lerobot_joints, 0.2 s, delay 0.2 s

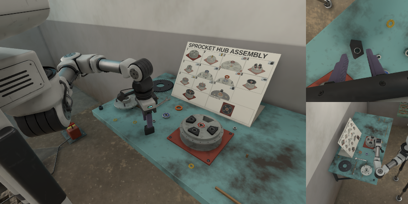R joints -44 90 84 141 86 94 123, 511 -137 63, 1 0 -100, 65 76 1, 40. Torso joints 596. Base. Camera 75 -438 500, 71 44 -55, 47 -88 -9
{"j1.pos": -43.6, "j2.pos": 90.4, "j3.pos": 84.2, "j4.pos": 141.4, "j5.pos": 85.6, "j6.pos": 93.5, "j7.pos": 122.8, "grip.pos": 36, "t1.pos": 596.4, "forward.pos": 0.0, "left.pos": 0.0, "turn_left.pos": 0.0}

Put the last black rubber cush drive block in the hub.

{"j1.pos": -44.0, "j2.pos": 88.9, "j3.pos": 88.7, "j4.pos": 141.6, "j5.pos": 90.0, "j6.pos": 91.9, "j7.pos": 123.0, "grip.pos": 36, "t1.pos": 596.4, "forward.pos": 0.0, "left.pos": 0.0, "turn_left.pos": 0.0}
